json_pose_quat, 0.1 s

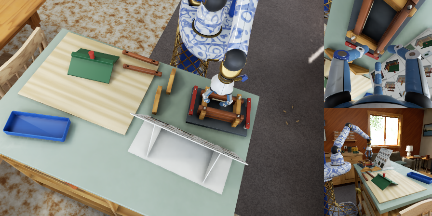R 526 2 155, -5 1 -100, 98 -18 -5, 50, tips 0 -33 146, 29 17 146, -29 17 147. Base. Camera 1101 -265 1022, -51 5 -86, -3 100 7
{"arm": {"position": [0.526, 0.002, 0.155], "rotation": [0.018, -0.769, -0.639, 0.016], "gripper": 0.050, "thumb": [0.000, -0.033, 0.146], "index": [0.029, 0.017, 0.146], "middle": [-0.029, 0.017, 0.147]}, "base": [0.000, 0.000, 0.000]}

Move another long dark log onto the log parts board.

{"arm": {"position": [0.551, 0.038, 0.126], "rotation": [0.018, -0.768, -0.640, 0.011], "index": [0.028, 0.017, 0.146]}}
